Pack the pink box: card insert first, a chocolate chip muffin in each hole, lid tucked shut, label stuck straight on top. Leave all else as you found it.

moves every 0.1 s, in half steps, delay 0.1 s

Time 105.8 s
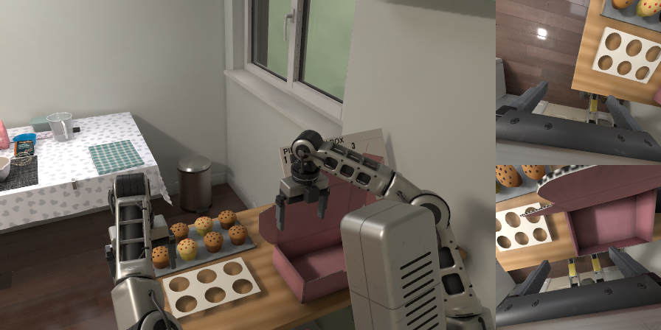C529 R535655453500600500591500541110e595623421 L445657410500600500591500541110e464631346

hold
R500498500 L500498500
R500490500e500490500 L500490500e500490500
R500478500e500478500 L500478500e500478500
R500468500e500466500 L500468500e498466499
R500460500e500460500 L500460500e500460500
R500452500e497458501 L500452500e502456501
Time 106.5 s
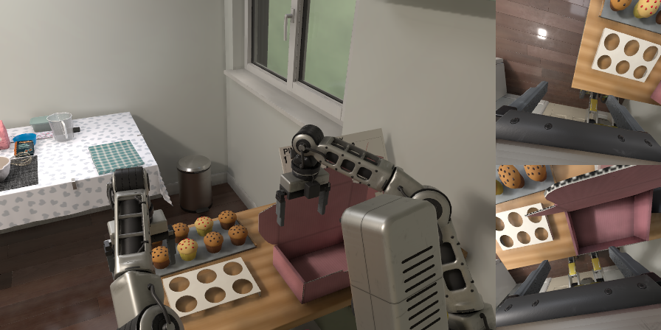C529 R535651453500600500591500541110e595619421 L445653410500600500591500541110e464627346

R500446500e496460500 L500446500e504454505
R500452500e496458500 L500452500e502456504
R500458500e500458500 L500458500e500458500
R500460500e500458500 L500460500e500458500
R500458500e500458500 L500458500e500458500
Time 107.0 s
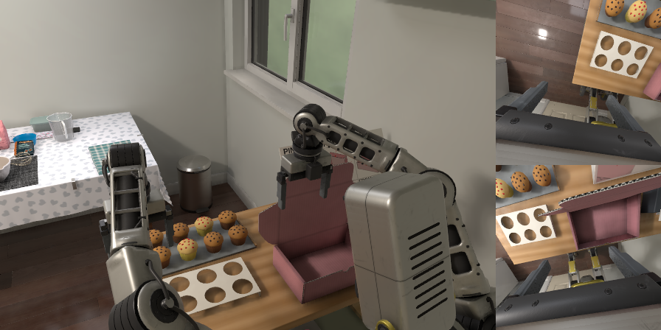C529 R535639453500600500591500541110e595608421 L445641410500600500591500541110e465616347

R500456500e498458499 L500456500e500458500
R500458500e500458500 L500458500e500458500
R500458500e500458500 L500458500e500458500
R500460500e502458501 L502460501e500458500
R500460500e500458500 L500460500e500458500
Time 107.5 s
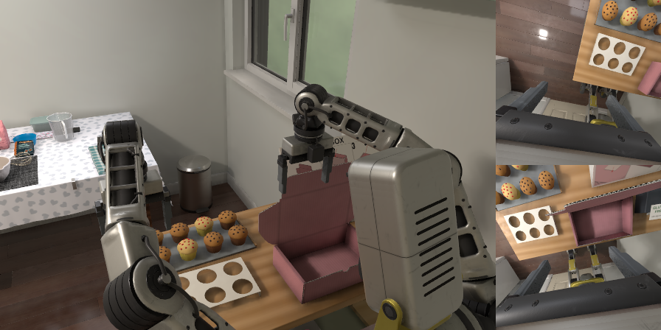C529 R535626454500600500591500541110e595596421 L445629410500600500591500541110e465604347

R500462500e500458500 L500462500e498460499
R500460500e500458500 L500460500e498460499
R500458500e500458500 L500460500e500458500
R500456500e500458500 L500456500e502458501
R500460500e500458500 L500458500e500458500
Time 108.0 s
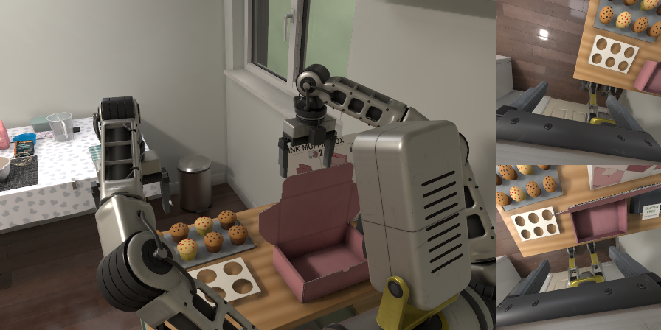C529 R535615454499600500591500541110e595585421 L445618410500600500591500541110e465593347

R500460500e500458500 L500458500e500458500
R500460500e500458500 L500460500e500458500
R500458500e500458500 L500458500e500458500
R500462500e502458501 L500462500e498460496
R500470500e506456501 L500472500e494462494
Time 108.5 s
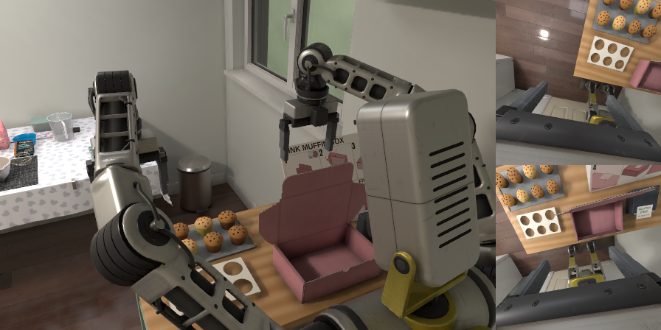C529 R535604453499600500591500541110e595574421 L445607410500600500591500541110e465582347

R500482500e506470501 L500484500e496474495
L500492500
hold
hold
hold
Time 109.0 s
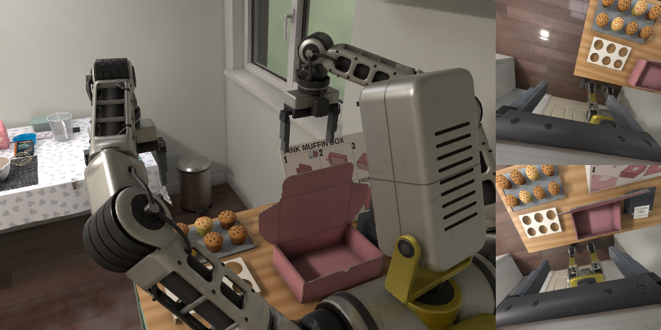C529 R535600453500600500591500541110e596568421 L445603410500600500591500541110e464576346

B500500499
B502500489
B506500472
B509500455
L502500505 B511499447
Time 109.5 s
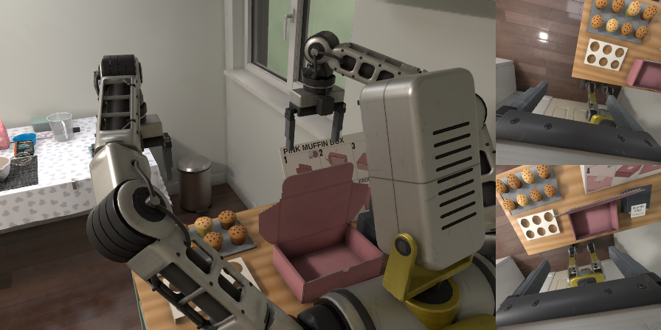C529 R540600456500600500593500536110e598568421 L448602417500600500593500536110e464576351

R504500502 L503500504 B511499449
B508500460
B504500478
R495498496 L495500496
L496500494
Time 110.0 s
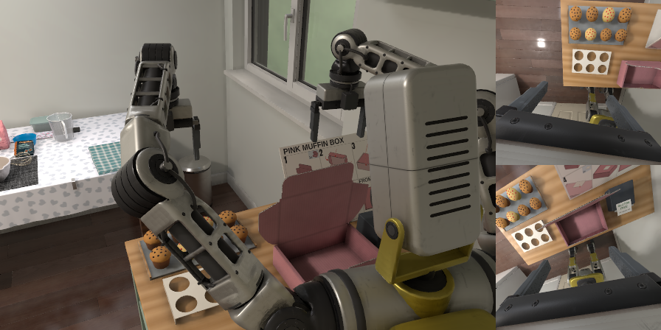C529 R554600464499600500597501523110e607568420 L458602439500600500597500523110e464576373

hold
hold
hold
E500504
E501523
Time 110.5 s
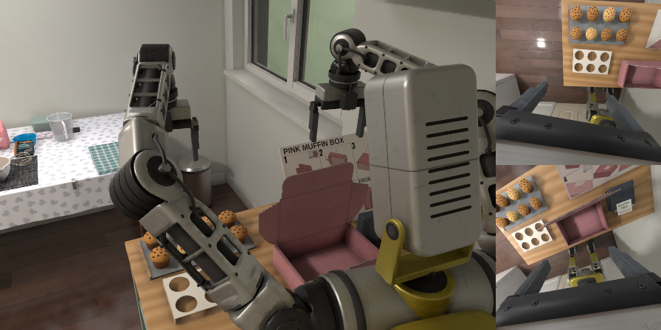C529 R554600464499600500597500523110e607568420 L457602438500600500597500523110e464576372

E503552
E504578
E505585
E504570
hold
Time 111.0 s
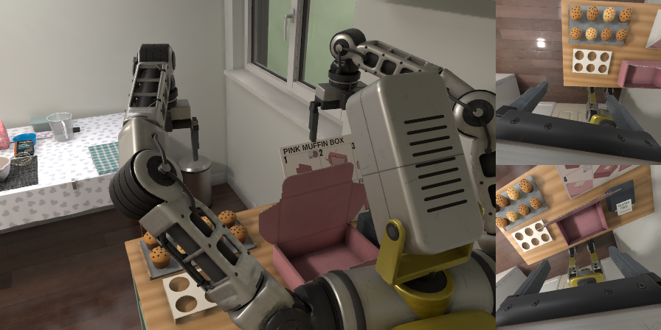C529 R554600464500600500597500523110e607568420 L457602438500600500597500523110e464576372

hold
hold
hold
hold
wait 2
L476504484501490503500
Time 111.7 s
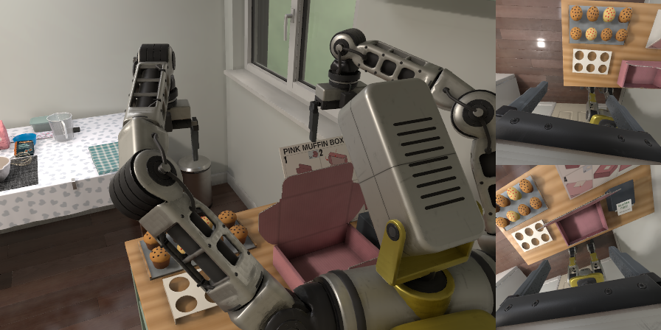C529 R554600464500600500597500523110e607568420 L457602438500600500597500523110e464576372

L447510465502478507494
L419522442501468509500
L404532427501460509496
L403544423499458508500e474520428
L411554424498460506496e484516430
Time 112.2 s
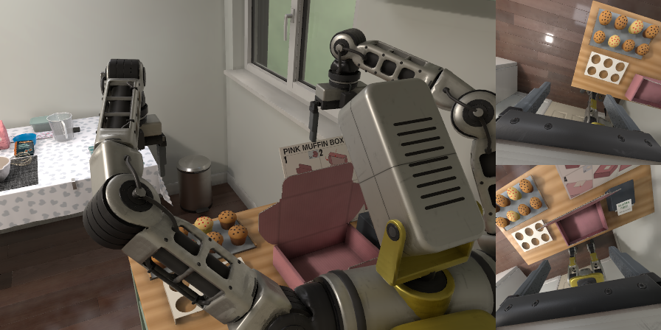C529 R554600464499600500597501523110e607568420 L439608424494600500588506547100e457581361

L422564423499464504500e485518432
L431578427497466503496e481532437
L443588436497470501500e474546445
L457598445496472499494
L473608458496476499500
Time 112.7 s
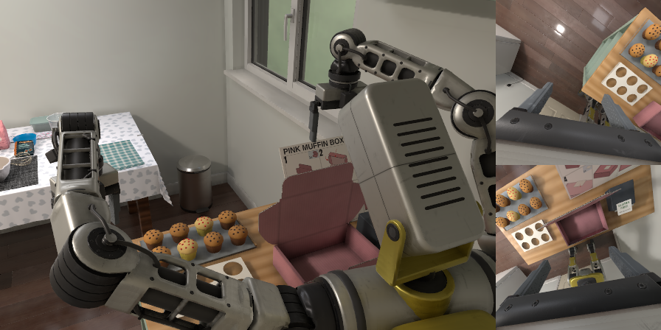C529 R554600464499600500597501523110e607568420 L422626407492600496570508571092e452588344

L488620470495482496495
L506624489497488497500e479556481
L521624506497494497495
L542616524499500497500
L554606538501504498496
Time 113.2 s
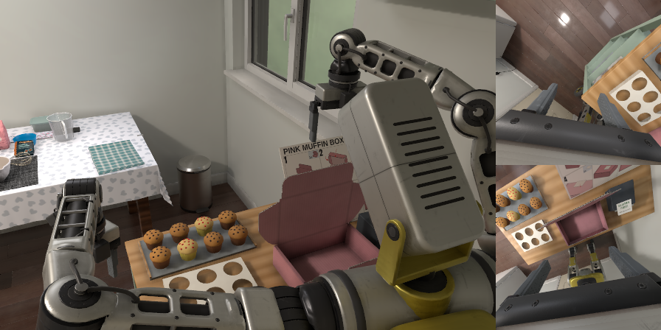C529 R554600464500600500597500523110e607568420 L422660402496600492559509580076e445604337

L557584543504508500500
L557562543504510500500
L557550543506510500495e492514531
L563546549507512503500e503462548
L572540557509516504500e509442561
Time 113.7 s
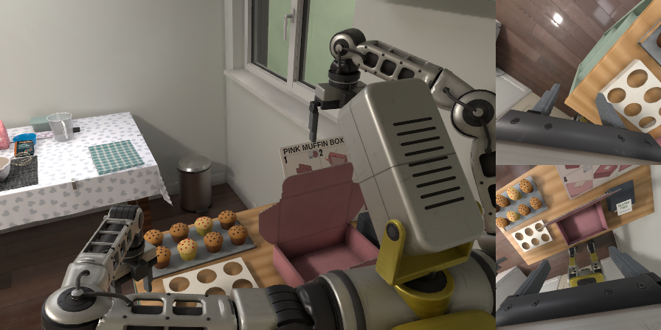C529 R554600464500600500597500523110e607568420 L437680413495600496565506575067e441615343

L587536563511520504496
L597530567514524503500
L607520568516526504496
L612510566519528507500
L614502560521530508495
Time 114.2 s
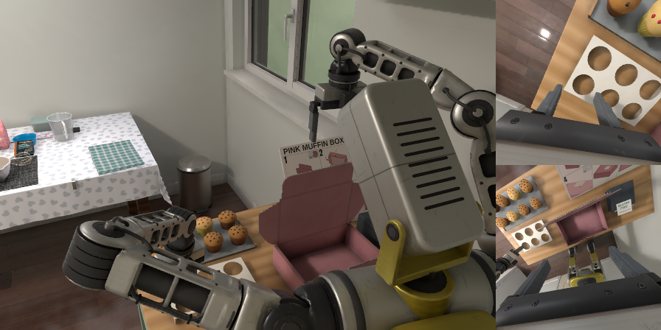C529 R554600464500600500597500523110e607568420 L462688430491599508579502561059e445601363

L614496554522532508500
L604492542521530508500
L583488529517524506500
L553490518511516504500
L522494508
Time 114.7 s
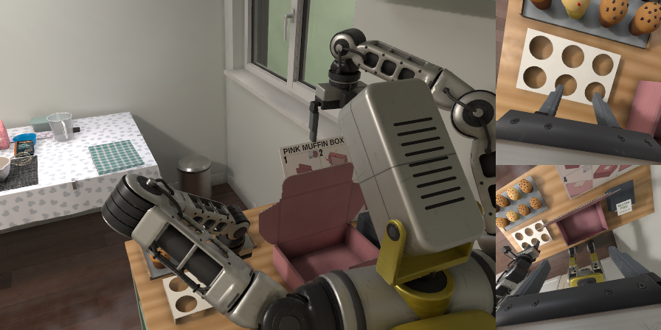C529 R554600464500600500597500523110e607568420 L487687441488596527592500540054e455593382

L506500502503502499497
L500500500503500499497
hold
hold
hold
L488500493
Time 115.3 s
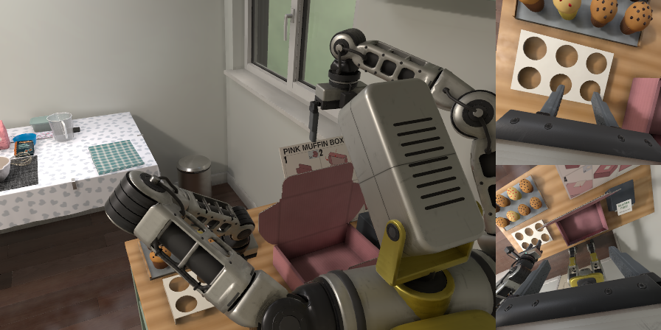C529 R554600464500600500597500523110e607568420 L489687442488595529592500539051e456592383

L473500481
L453500465
L437500453
L427500445
L426500442
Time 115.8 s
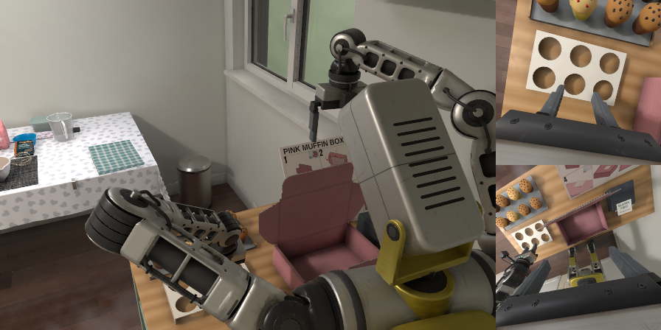C529 R554600464499600500597501523110e607568420 L480687435488595529592499538051e450595371

L436500450e467562395
L445502458497500501500e479556413
L448502461e500514434
L445500458e516470446
L440498454499500502500e527446452
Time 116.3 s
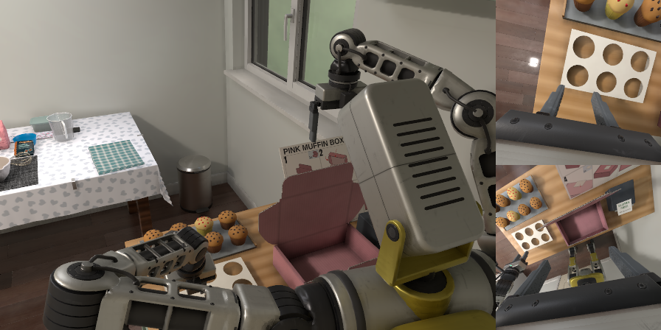C529 R554600464500600500597500523110e607568420 L464687422489595529592499538051e443607346

L447500459
L460502470
L477500483
hold
hold
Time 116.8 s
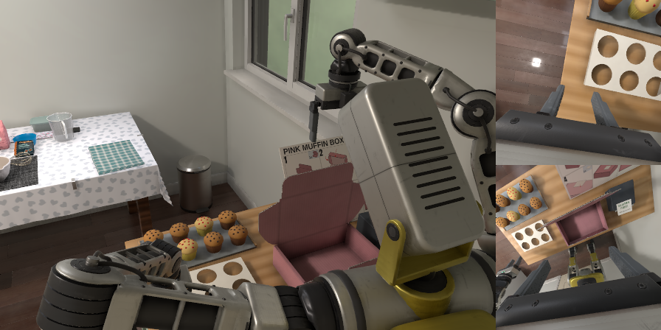C529 R554600464500600500597500523110e607568420 L452687414488595529593500538051e449596337

hold
hold
Le490526486
Le486548475
Le486554475
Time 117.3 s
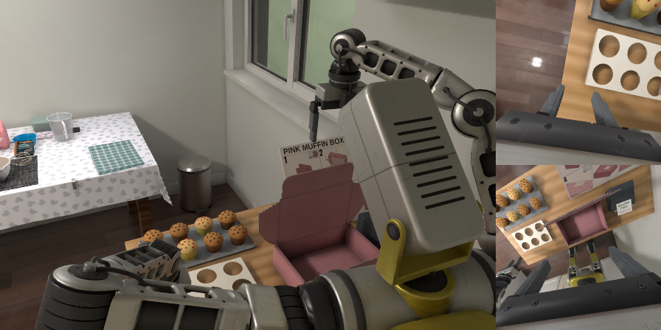C529 R554600464499600500597500523110e607568420 L452687413488595529592500538051e448598336

Le489546479
Le491544484
Le492542486
Le493538489
Le495532490
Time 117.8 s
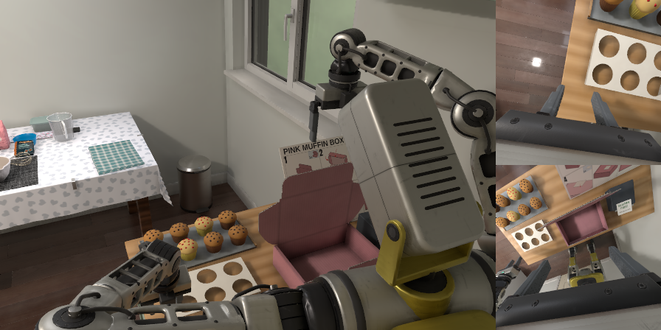C529 R554600464500600500597500523110e607568420 L452687413488595529592500538051e445611331

Le497530492
Le497528490
Le498526495
Le498526495
Le499522497
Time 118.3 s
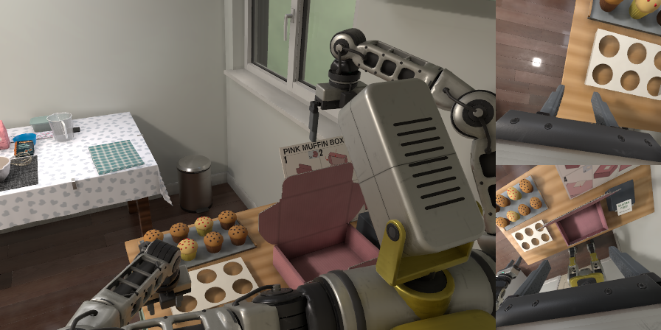C529 R554600464500600500597500523110e607568420 L452687413488595529592500538051e444619328

Le499522497
Le499522497
Le499520497
Le499520497
hold
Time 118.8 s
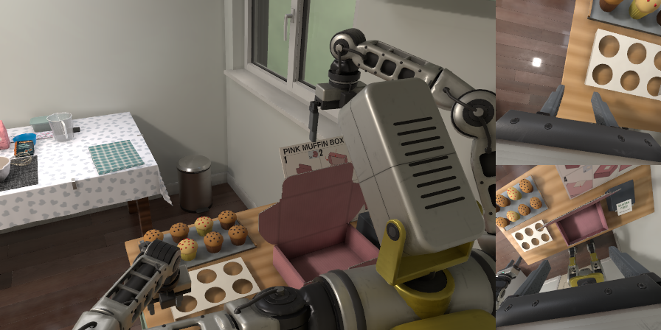C529 R554600464500600500597500523110e607568420 L452687413488595528592500538051e444624327

Le498518499
Re498502499 Le501522498
Re500498500 Le501524498
hold
hold
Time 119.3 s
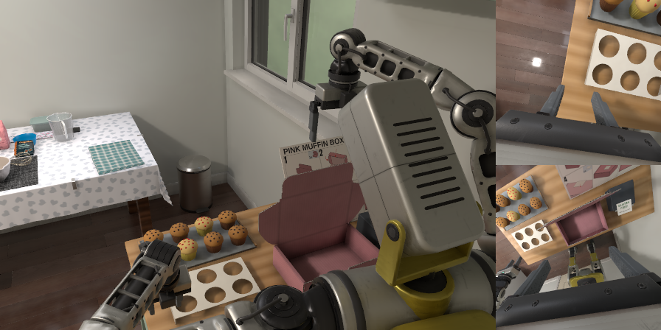C529 R554600464500600500597500523110e607568420 L452687413488595528592500538051e444630327

hold
L512500509
L525500518
L547500535
L561500547
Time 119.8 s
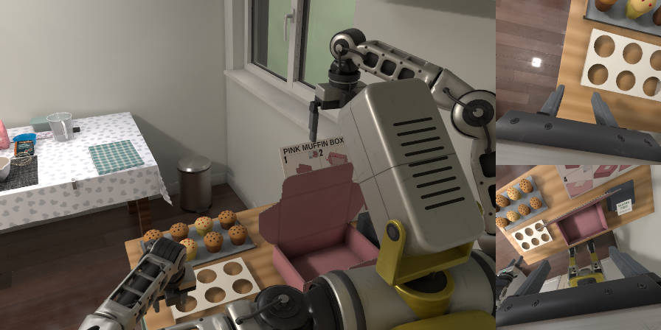C529 R554600464500600500597500523110e607568420 L456687416488595528592500538051e443630330

L574500554
L578500555
Re500500500 L578500555e495490605
L576500554e504486608
L574498554
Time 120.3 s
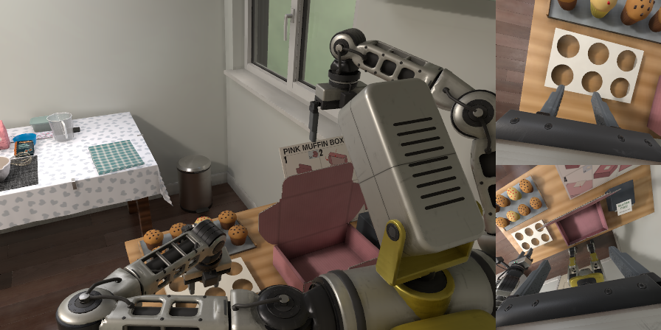C529 R554600464500600500597500523110e607568420 L475687430488595528592500538051e439628354

L569500550
L553500539
L536500524
L517500511
hold
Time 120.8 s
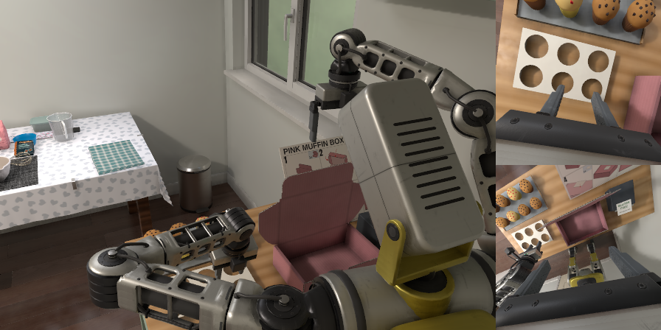C529 R554600464500600500597500523110e607568420 L489687441488595528592500538051e443627376

hold
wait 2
L499512502
L496526505
L495548509
L494564511
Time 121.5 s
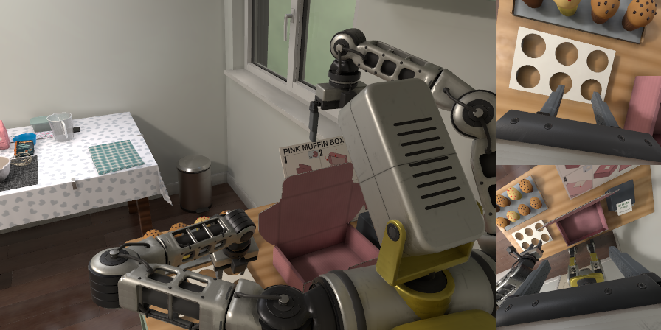C529 R554600464500600500597500523110e607568420 L489690441488595528592500538051e443628377

L497566507
L499556504
L499544502e505508510
L499532502e503506508
L500516500
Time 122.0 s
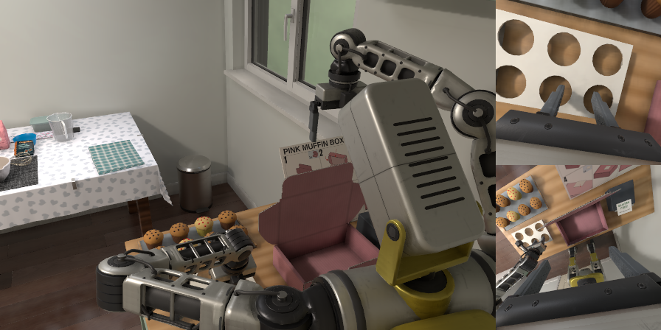C529 R554600464500600500597500523110e607568420 L488705443488595528592500538051e444633380

hold
hold
L500500500500500500461
hold
hold
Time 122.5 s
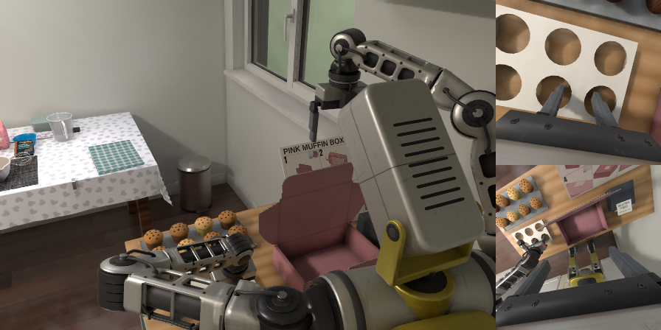C529 R554600464499600500597500523110e607568420 L488707443488595529592500538051e444634380

hold
L500496500
L500480500
L499460502
L499436502
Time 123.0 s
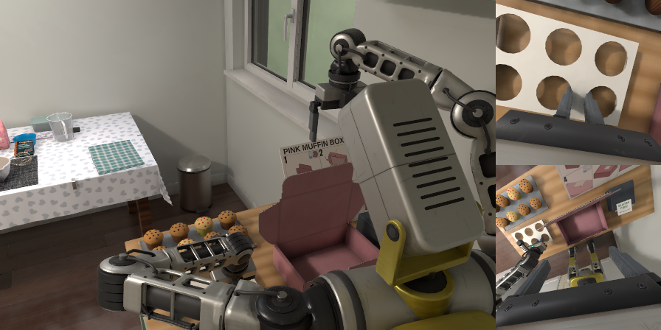C529 R554600464500600500597500523110e607568420 L488706443488595528592500538021e444633380

L501418498
L506410489
L513410477e498464489
L525418456e499464487
L541432443
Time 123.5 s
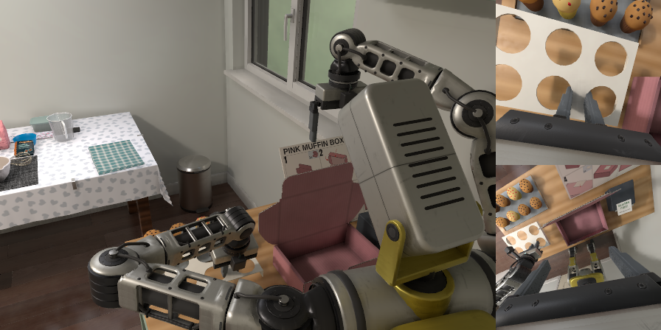C529 R554600464500600500597500523110e607568420 L490685441488595529592500538021e443626377

L561462451500498500500
L582488475
L596500506
L600500529
L602502541
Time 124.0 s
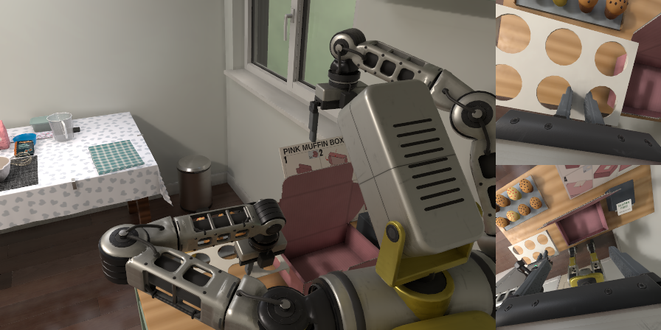C529 R554600464500600500597500523110e607568420 L507675433488595529592500539021e448620388

L601502543500498500500e586486601
L601500543e591486588
L601498543e591494575
L601500543e596498564
L601500545
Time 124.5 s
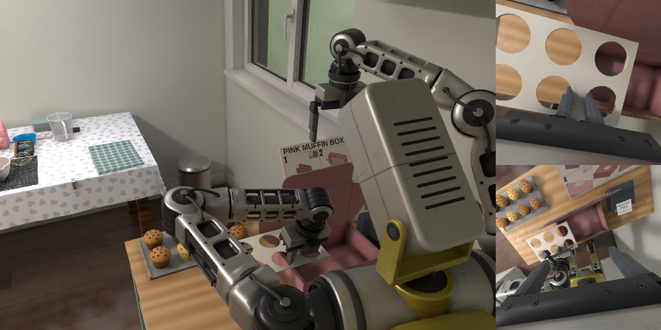C529 R554600464500600500597500523110e607568420 L534675444487595528592501540021e471618414

L601500545
L601498543
L600500542501498498500
L593500542
L575500535e579496511
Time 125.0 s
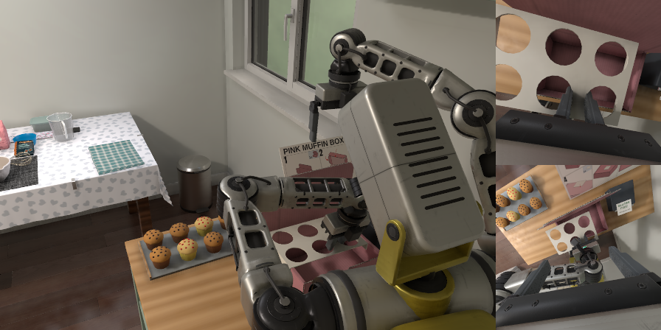C529 R554600464500600500597500523110e607568420 L561675455487595527591501541021e498618426

L551500524e550496504
L523498513
hold
hold
hold
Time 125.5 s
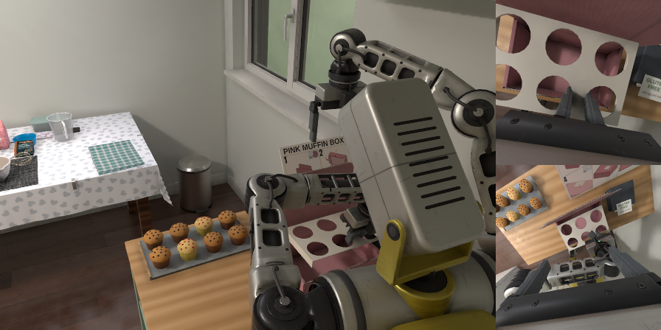C529 R554600464500600500597500523110e607568420 L573675461488595528591500541021e510618428

L497518507
L495536513
L493550519
L492558521
L494570515
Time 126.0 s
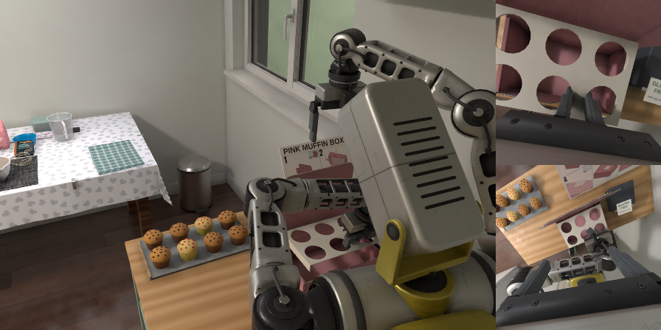C529 R554600464500600500597500523110e607568420 L572682463488595528591500541021e510622428

L498574506
L499574502e508536501
L502572501e509532499
L500558500
L500540500
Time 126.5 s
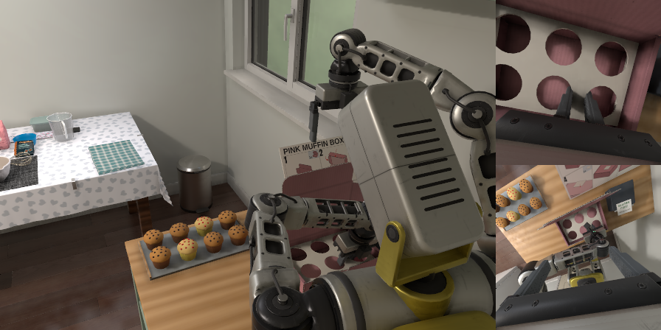C529 R554600464500600500597500523110e607568420 L571699465487595528591500541021e511632429

L500520500
L500506500
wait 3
L498500499
hold
L498500499
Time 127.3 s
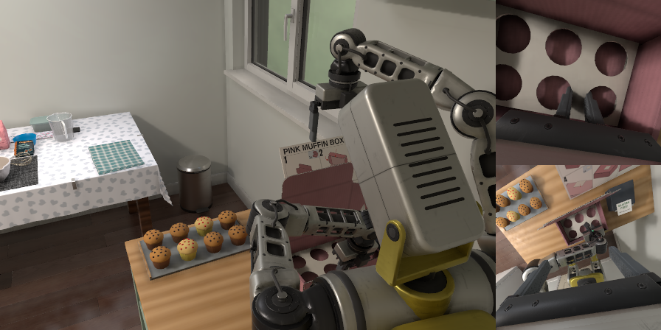C529 R554600464500600500597500523110e607568420 L571706465488595528591500541021e512635428

hold
L500500500500498500521
L500500500
hold
hold
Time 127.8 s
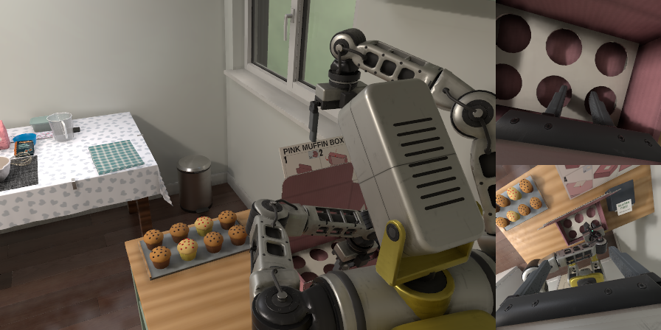C529 R554600464500600500597500523110e607568420 L571706465487595528591500542042e512635428

L500498500
L500482500
L500460500
L502432494
L499414487499500502503e487450499
L472420483e463448497
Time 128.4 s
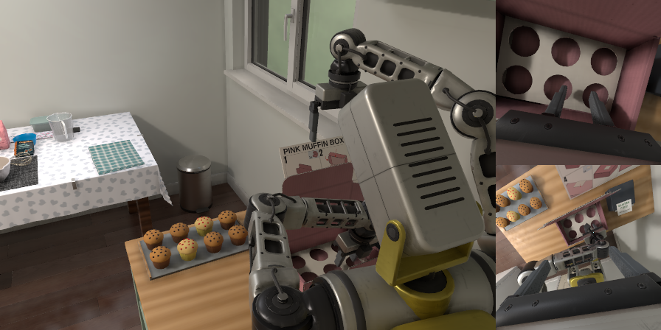C529 R554600464500600500597500523110e607568420 L571696464487595528591500542042e511631429

L441440482500500500504e434460492
L414468485498500499500e411480486
L398488487498500499504e402488478
L393498489e398496470
L393500489497500501505e401498462
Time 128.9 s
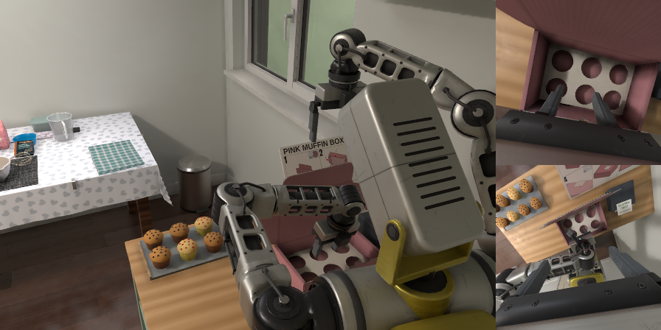C529 R554600464499600500597501523110e607568420 L552685460488595528591500541053e493622425

L394502488e407498456
L392500487498500499504e407494446
L391500489
L393500489499500502504
L394500488499500502500
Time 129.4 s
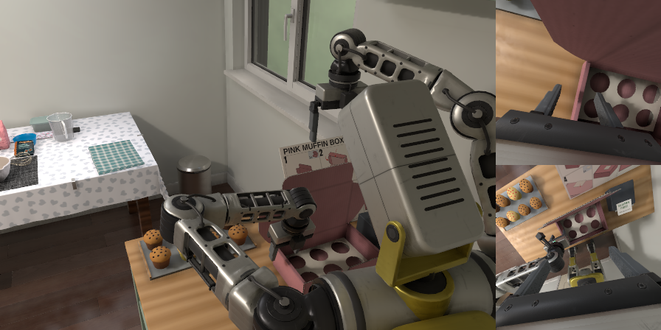C529 R554600464499600500597500523110e607568420 L523685456488596527591500541066e467622412

L394500488498500499504
L393500494e440500426
L396500503500500500503e453500433
L405502530e473500458
L420504558497500501500
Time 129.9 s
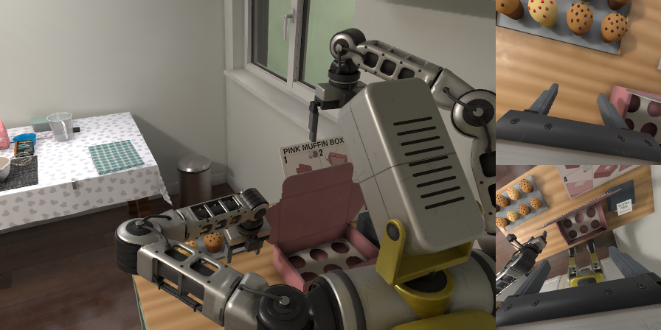C529 R554600464499600500597500523110e607568420 L495685455489596527591499541073e450623393

L438504584
L451504595
L459506598
L463504593500500500503
L472504575e537502544
